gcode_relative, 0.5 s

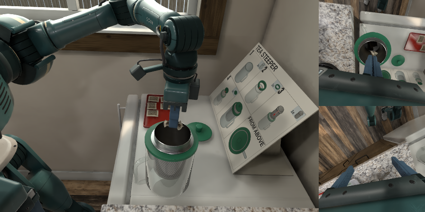R 370 -190 250, 0 0 -100, 0 100 0, 110. L 499 168 237, -1 -1 -100, -16 99 -1, 2. Base. Camera 570 -236 592, -21 77 -61, 96 29 4

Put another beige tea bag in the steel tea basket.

T2 G91 G1 X0.0 Y1.1 Z-39.6 A0.0 B0.0 C0.0 S0.0
